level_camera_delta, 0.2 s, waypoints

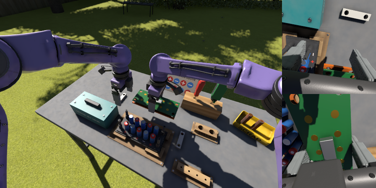R 69 454 388, 0 100 1, 46 -1 89, 86. L -82 441 422, 0 100 0, 45 0 89, 94. Base. Head 3 45. Camera 571, 0 71 70, 100 0 0

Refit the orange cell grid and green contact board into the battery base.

R468447453499500500494 L474517567501500500500 B500500500
